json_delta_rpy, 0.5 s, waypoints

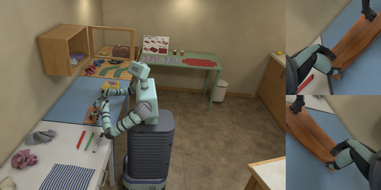R 487 -232 28, 5 0 -100, 100 3 5, 30, tips 12 18 105, 18 60 105, 3 61 105. L 491 -53 26, 8 -6 -99, -99 10 -8, 37, tips 13 -15 104, 18 -63 105, 3 -64 105. Base. Camera 143 1404 1227, -5 -84 -54, -100 3 5

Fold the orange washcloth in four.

{"right": {"position": {"x": 0.0, "y": 0.1, "z": 0.0}, "grip": 0.14, "thumb": {"thumb_x": 0.1, "thumb_y": 8.9, "thumb_z": 0.0}, "index": {"index_x": 0.0, "index_y": -10.9, "index_z": 0.1}, "middle": {"middle_x": 0.0, "middle_y": -9.8, "middle_z": 0.0}}, "left": {"grip": 0.25, "thumb": {"thumb_x": 0.1, "thumb_y": -8.3, "thumb_z": 0.1}, "index": {"index_x": 0.0, "index_y": 7.8, "index_z": 0.0}, "middle": {"middle_x": 0.0, "middle_y": 9.8, "middle_z": 0.0}}, "base": {"forward": 0.0, "left": -0.2, "turn_left": 0.0}}
